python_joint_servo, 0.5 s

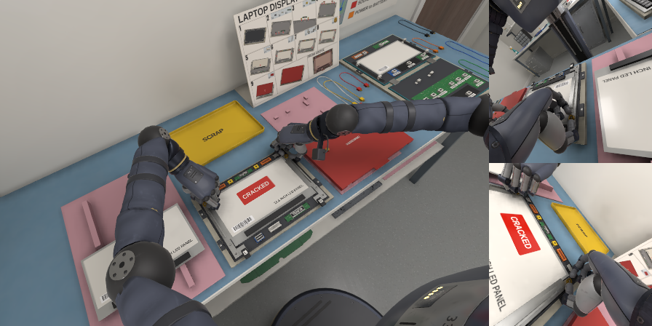R joints 55 52 -72 109 46 -52 33, 545 -162 1, 5 3 -100, 88 48 6, 4, tips 18 33 106, 18 60 108, 6 44 74, -9 40 66, -21 39 60. L joints 73 12 -79 40 107 -107 -125, 552 116 0, -6 -3 -100, 91 42 -6, 3, tips 18 -34 106, 18 -61 108, 6 -44 74, -10 -41 66, -21 -39 60. Torso joints 643. Base. Camera 216 185 634, 50 -30 -82, -57 -82 -5
right.servo_j([0.965, 0.901, -1.249, 1.901, 0.810, -0.906, 0.579])
right.gripper.move(0.004)
right.move_thumb(0.018, 0.033, 0.106)
right.move_index(0.018, 0.060, 0.108)
right.move_middle(0.006, 0.044, 0.074)
right.move_ring(-0.009, 0.040, 0.066)
right.move_little(-0.021, 0.039, 0.060)
left.servo_j([1.274, 0.216, -1.382, 0.704, 1.859, -1.860, -2.184])
left.gripper.move(0.003)
left.move_thumb(0.018, -0.034, 0.106)
left.move_index(0.018, -0.061, 0.108)
left.move_middle(0.006, -0.044, 0.074)
left.move_ring(-0.010, -0.041, 0.066)
left.move_little(-0.021, -0.039, 0.060)
torso.move(0.643)
base.move(0.000, 0.000, 0.000)

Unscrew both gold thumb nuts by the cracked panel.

right.servo_j([1.181, 0.925, -1.493, 1.783, 1.253, -0.691, 0.056])
right.gripper.move(0.002)
right.move_thumb(0.018, 0.034, 0.105)
right.move_index(0.019, 0.055, 0.107)
right.move_middle(0.006, 0.043, 0.074)
left.servo_j([1.227, 0.358, -1.323, 0.896, 1.923, -1.671, -1.856])
left.gripper.move(0.000)
left.move_thumb(0.017, -0.036, 0.105)
left.move_index(0.019, -0.055, 0.107)
left.move_middle(0.006, -0.043, 0.074)
left.move_little(-0.021, -0.039, 0.059)
